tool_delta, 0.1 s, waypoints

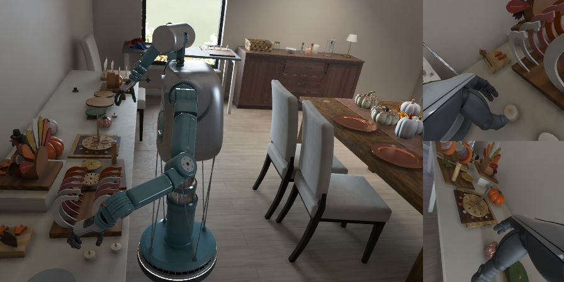R -435 736 1940, 0 100 0, -71 0 -71, 96, tips 15 -12 123, 21 106 124, 4 106 125. L -316 826 855, -3 98 19, 99 0 17, 44, tips 15 -17 125, 24 -76 126, 6 -76 125. Base. Camera 907, 5 43 90, 99 -11 0

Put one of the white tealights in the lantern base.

R500500500500500501500 L500501516500500500499t500499500i500500500m500500500 B500500500
